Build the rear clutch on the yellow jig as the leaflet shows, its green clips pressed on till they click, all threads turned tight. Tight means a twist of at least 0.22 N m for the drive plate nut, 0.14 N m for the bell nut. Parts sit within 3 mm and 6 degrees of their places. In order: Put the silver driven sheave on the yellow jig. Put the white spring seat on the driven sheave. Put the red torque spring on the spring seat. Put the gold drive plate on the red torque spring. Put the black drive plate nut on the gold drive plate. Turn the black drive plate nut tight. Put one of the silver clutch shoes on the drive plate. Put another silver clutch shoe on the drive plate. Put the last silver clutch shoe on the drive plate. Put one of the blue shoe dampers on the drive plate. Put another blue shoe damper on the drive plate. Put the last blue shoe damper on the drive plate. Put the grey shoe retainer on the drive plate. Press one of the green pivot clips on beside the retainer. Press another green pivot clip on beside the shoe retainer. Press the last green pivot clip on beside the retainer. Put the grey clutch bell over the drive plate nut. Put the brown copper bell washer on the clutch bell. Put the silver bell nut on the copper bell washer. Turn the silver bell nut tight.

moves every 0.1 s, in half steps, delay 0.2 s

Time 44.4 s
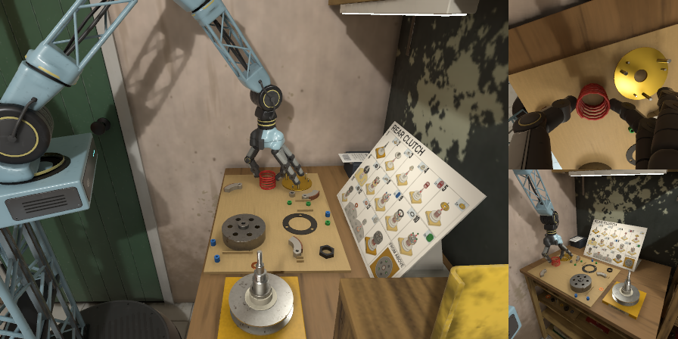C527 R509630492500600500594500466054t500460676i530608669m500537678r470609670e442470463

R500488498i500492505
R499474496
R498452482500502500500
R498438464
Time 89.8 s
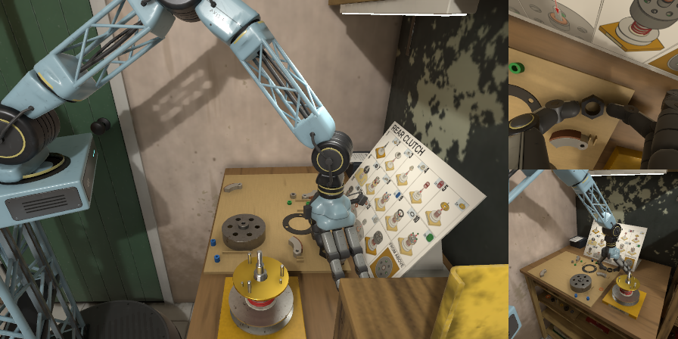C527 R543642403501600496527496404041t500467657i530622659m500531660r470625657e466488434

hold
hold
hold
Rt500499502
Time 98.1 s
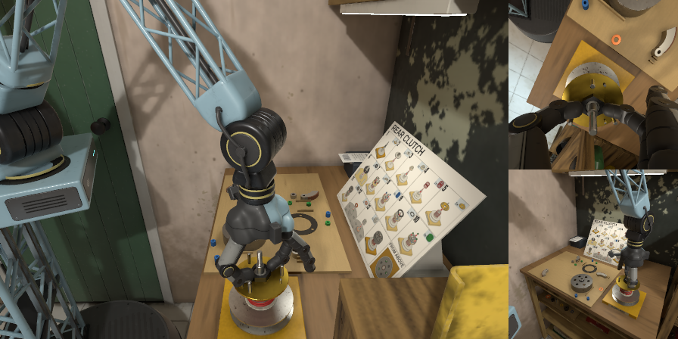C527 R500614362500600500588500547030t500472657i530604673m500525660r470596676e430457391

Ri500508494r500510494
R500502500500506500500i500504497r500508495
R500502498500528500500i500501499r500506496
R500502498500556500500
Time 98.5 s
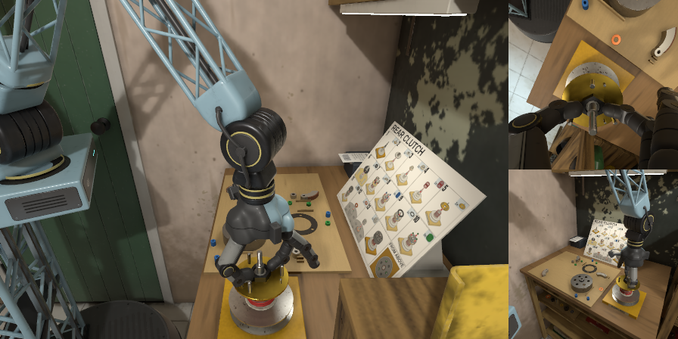C527 R500614362500600500589500546030t500472657i530614666m500525660r470607670e431457391

R500502500502582500500
R500502500502600500500t500503499i500498501m500495498r500501500
R500502500502610500500
R500502500500612502500i500497502r500499501
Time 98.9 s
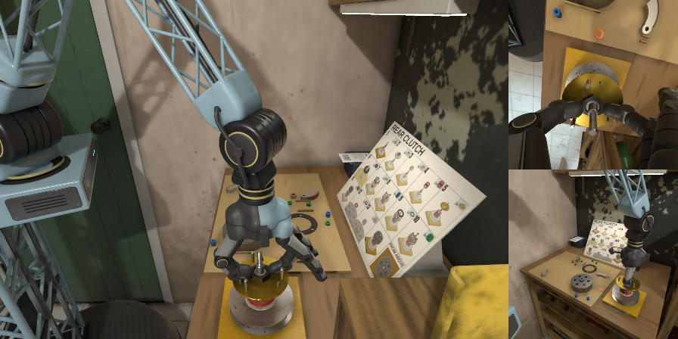C527 R500614362500600500600500497031t500472657i530613666m500525660r470611667e433457397

R500502500500610502500i500497502r500498501
R500502500502610500500
R500502500502610500500
R500502500500612500500
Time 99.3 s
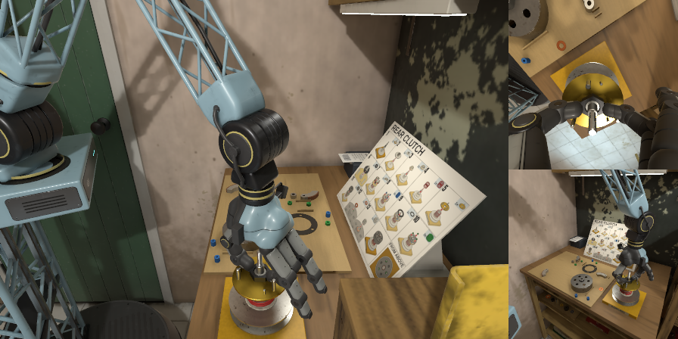C527 R499614362500600500570500428030t500471657i530610668m500525660r470609668e437458406

R502502502500610500500
R502502500500610500500
R502502500502610500500
R502502500500610500500
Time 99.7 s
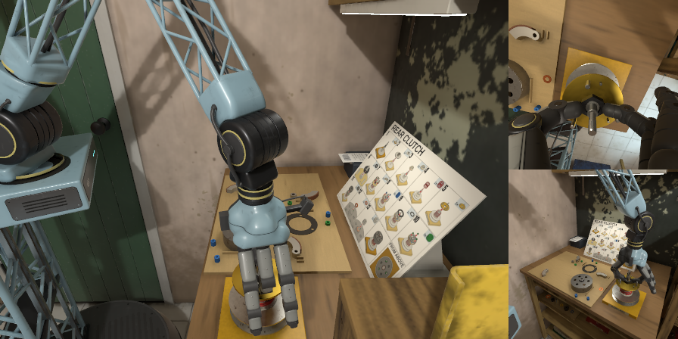C527 R499614362501600500500500400031t500471657i530610668m500525660r470609668e441460415

R502502500500608500500
R500504500500606502500
R500504500502604502500
R500504500500602500500
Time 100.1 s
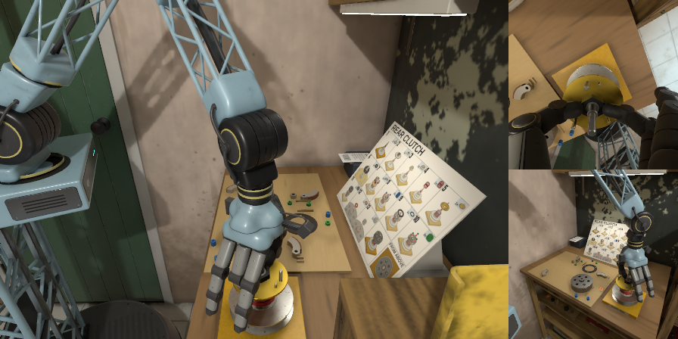C527 R500614362501600500431500428031t500471657i530609669m500525660r470609668e446464425

R500504500500592500500i500498501m500494498r500499501
R502504500500574500500m500495499
R502504500500534502500t500501500i500499500m500498500
R502502500500496500500t500499500i500502499m500500501r500500499
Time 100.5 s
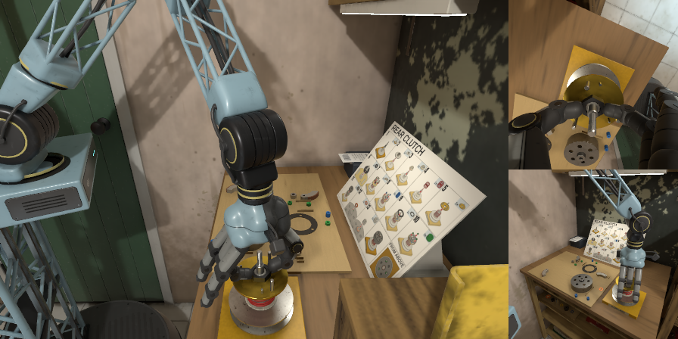C527 R500614362501600500401501483030t500472657i530608669m500525660r470609669e450468434

R500504500500474500500i500502499m500501500r500501499
R500502500500470500500t500498500
R500490500500480500500t500498500m500501499
R500476500500492500500t500497500m500502499
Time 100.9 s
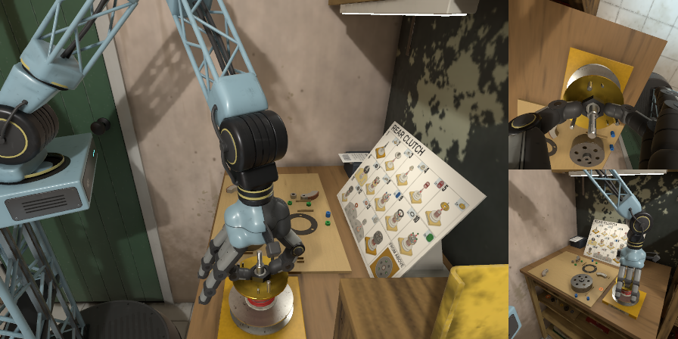C527 R500615362500600500404500474033t500471657i530610668m500527660r470609668e449468433

R500468500
R500470500500496500500i500506496m500502500r500506496
R500480500500476500500t500499501i500510493r500510493
R500490500500450500500i500511491r500511492
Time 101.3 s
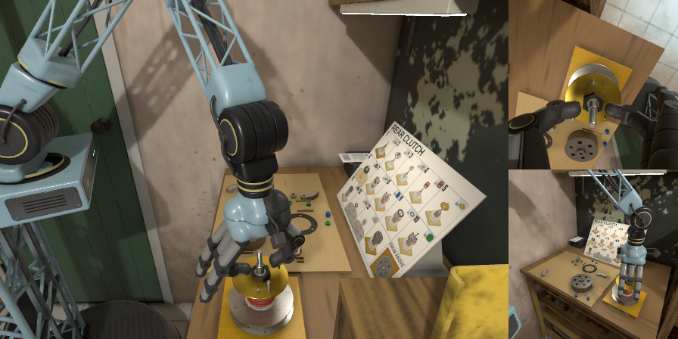C527 R500609362501600500405500470038t500468656i530611668m500529659r470611667e446465433

R500498500500424500500i500509493r500509493
R500500500500406500500i500506495
R500498500498398500500r500503497
R500498502498396500500r500502498
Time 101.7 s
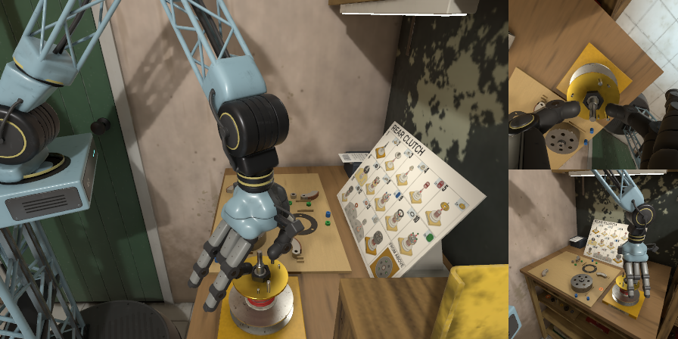C527 R500608362500600500437500423039t500467657i530624658m500530660r470623658e443461427

R500498502500394500500i500503497
R500500500500394500500
R500500498500396500500
R500500500500396498500
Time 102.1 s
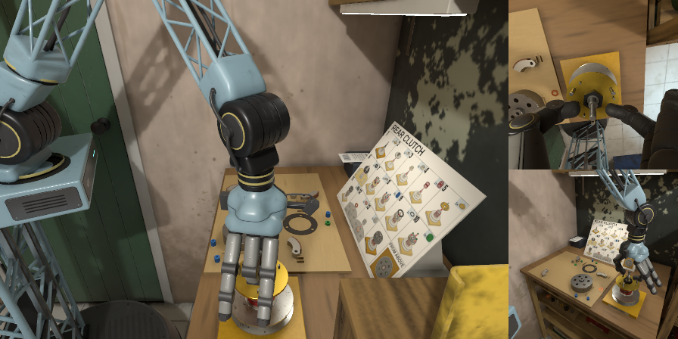C527 R500608362500600500497500400039t500468657i530622660m500530660r470624657e438457417

R500498500500396500500
R498498500500396500500
R500500502500396500500
R498500500500396498500
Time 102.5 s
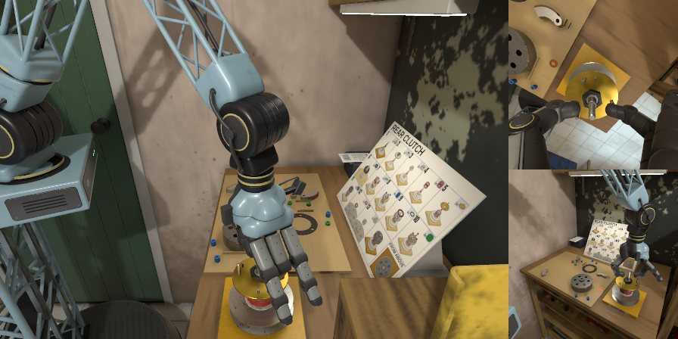C527 R500608362500600500565500424039t500468657i530622659m500530660r470624657e434455409

R500498498498394498500
R500498500498394500500
R500500502500396500500
R500500500500396500500
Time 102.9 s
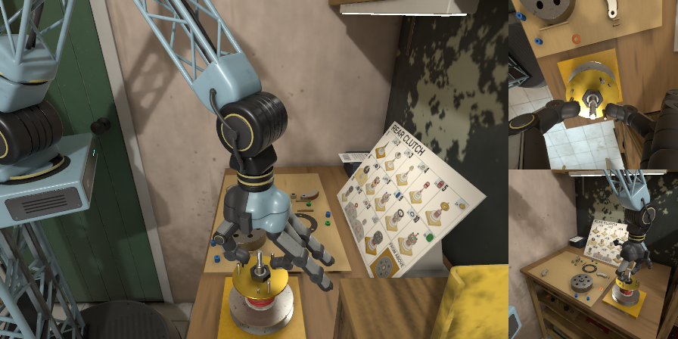C527 R500608362500600500599500488039t500468657i530622659m500530660r470624657e430454401

R498500498500396500500
R500500500498396500500
R500502500498396500500
R500500500500396500500
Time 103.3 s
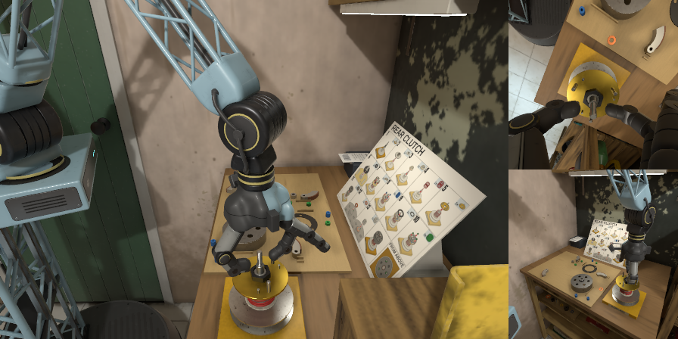C527 R500608362500600500581500558039t500468657i530622659m500530660r470624657e427454393

R498500500500396500500
R500500500500396500500
R500500500500396500500
R500498500500396500500
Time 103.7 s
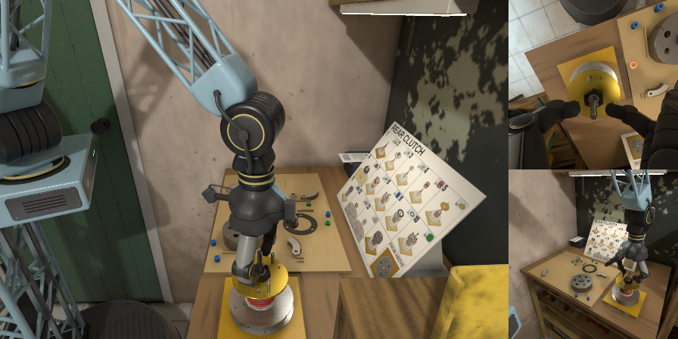C527 R500608362500600500521500598039t500468657i530622659m500530660r470624657e424454385

R500498500500396500500
R500500502500406498500
R500502500500422498500
R498502500500450500500
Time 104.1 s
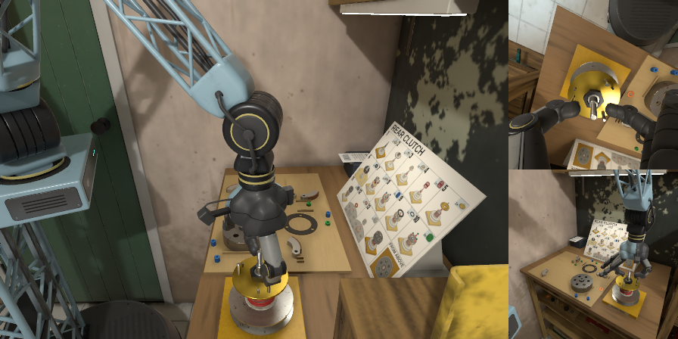C527 R500608362500600500451500587039t500468657i530622659m500530660r470624657e420456377

R500500500500478500500
hold
hold
hold
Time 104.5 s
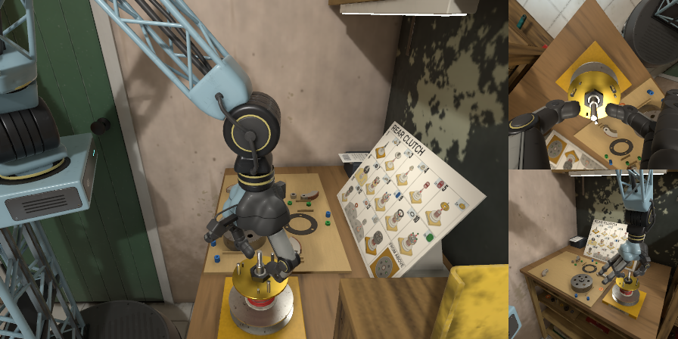C527 R500608362500600500433500574039t500468657i530622659m500530660r470624657e419456374

R500500500500496500500
R500502500500490500500
R500506500500484500500
R500508500500478500500
R500512500500478500500
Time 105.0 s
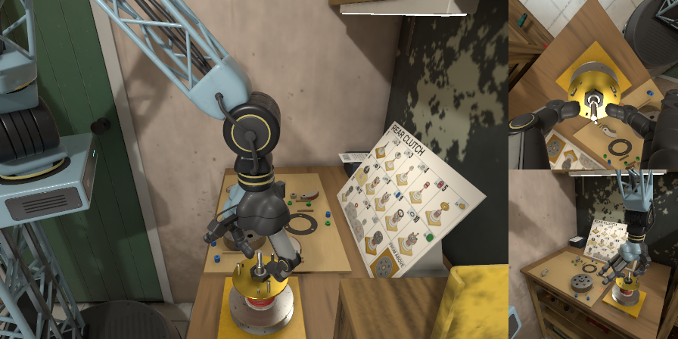C527 R500609362500600500429500571039t500468657i530622659m500530660r470624657e419457373

R498518500500484500500
R500524502500492500500
R500524502t500502500i500503498m500499500
R500514502t500505500m500496500
